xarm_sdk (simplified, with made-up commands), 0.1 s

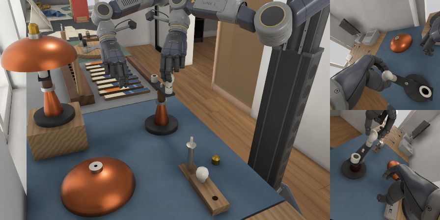R 504 -353 964, 0 -1 -100, 31 95 -1, 55, tips 15 12 124, 24 81 125, 7 81 125, -10 40 66, -21 39 60. L 420 -189 1010, 0 0 -100, -84 -54 0, 29, tips 15 -25 125, 24 -69 125, 6 -69 125, -10 -40 66, -21 -39 60. Base. Camera 977 381 1348, -59 -63 -51, -73 69 0
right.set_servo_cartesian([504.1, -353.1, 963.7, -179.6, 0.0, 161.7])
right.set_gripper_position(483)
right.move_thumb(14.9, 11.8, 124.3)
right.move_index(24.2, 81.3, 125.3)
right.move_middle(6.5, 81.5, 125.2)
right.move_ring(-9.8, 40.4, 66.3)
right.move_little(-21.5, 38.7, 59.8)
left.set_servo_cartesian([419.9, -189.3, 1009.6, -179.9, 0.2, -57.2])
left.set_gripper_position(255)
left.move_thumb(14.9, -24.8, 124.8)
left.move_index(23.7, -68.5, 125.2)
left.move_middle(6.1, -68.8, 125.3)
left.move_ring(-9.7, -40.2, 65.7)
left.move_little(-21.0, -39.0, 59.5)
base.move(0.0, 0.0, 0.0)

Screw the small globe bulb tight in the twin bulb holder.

right.set_servo_cartesian([504.0, -353.7, 963.6, -179.6, 0.0, 161.7])
right.set_gripper_position(481)
right.move_thumb(15.1, 12.1, 124.3)
right.move_index(24.1, 81.5, 125.3)
right.move_middle(6.5, 81.5, 125.1)
right.move_ring(-9.8, 40.6, 65.9)
right.move_little(-21.0, 39.2, 59.5)
left.set_servo_cartesian([420.6, -189.8, 1010.1, -179.9, 0.3, -63.2])
left.set_gripper_position(114)
left.move_thumb(15.8, -39.2, 121.2)
left.move_index(22.7, -61.5, 124.2)
left.move_middle(6.1, -61.8, 123.3)
left.move_ring(-9.7, -40.2, 63.1)
left.move_little(-20.0, -39.0, 56.5)
base.move(-0.1, 0.1, 0.0)
